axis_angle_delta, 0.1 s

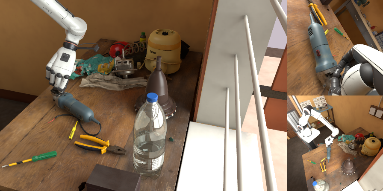R 510 75 824, -28 5 -96, -23 -97 1, 0, tips 25 56 155, 26 77 157, 9 62 102, -14 57 91, -30 56 81. Base. Camera 711 -999 1511, 14 81 -56, 99 -15 3

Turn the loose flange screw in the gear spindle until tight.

position: 0.0 0.1 0.0; rotation: 0.00 0.00 -1.00 19.0; thumb: 0.1 0.6 -0.3; index: 0.1 -0.6 -0.4; middle: 0.0 0.0 -0.5; ring: -0.1 0.0 -0.4; little: 0.1 0.1 -0.4
base: 0.0 0.0 0.0
